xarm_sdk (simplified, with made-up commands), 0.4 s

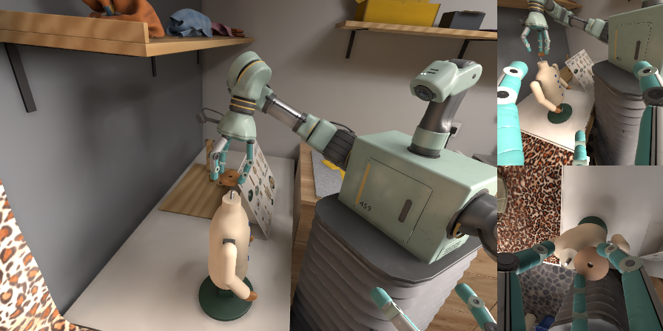R 435 -218 418, 25 11 -96, -86 -43 -27, 62, tips 0 -46 146, 30 18 153, -32 18 154. L 353 215 405, -28 -96 -7, -90 23 37, 142, tips 0 82 147, 71 -41 147, -71 -41 147. Base. Camera 670 281 731, -45 -76 -47, -88 47 8
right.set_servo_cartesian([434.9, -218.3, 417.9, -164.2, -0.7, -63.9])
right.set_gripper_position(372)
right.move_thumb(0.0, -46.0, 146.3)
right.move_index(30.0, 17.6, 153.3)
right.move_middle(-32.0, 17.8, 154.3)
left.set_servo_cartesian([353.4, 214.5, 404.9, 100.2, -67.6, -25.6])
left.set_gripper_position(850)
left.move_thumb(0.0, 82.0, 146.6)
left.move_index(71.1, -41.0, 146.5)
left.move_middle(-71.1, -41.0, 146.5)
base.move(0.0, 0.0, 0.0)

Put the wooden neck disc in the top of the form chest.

right.set_servo_cartesian([433.2, -159.3, 451.0, -164.1, -0.5, -59.7])
right.set_gripper_position(282)
right.move_thumb(0.0, -45.3, 146.5)
right.move_index(20.9, 16.6, 151.9)
right.move_middle(-22.6, 16.3, 153.2)
left.set_servo_cartesian([353.3, 215.5, 404.7, 100.3, -67.6, -25.7])
